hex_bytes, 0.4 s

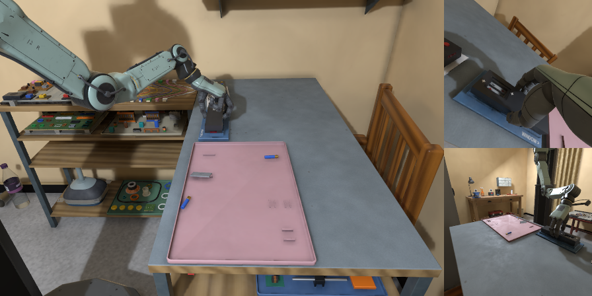R -42 510 1085, 2 100 0, 100 -2 -4, 55, tips 20 18 149, 31 92 150, 8 92 149, -13 52 68. Camera 1359, -2 52 85, 100 3 0

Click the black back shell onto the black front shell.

7FE8028877F9807805A6D800800800800800800800800800800800800
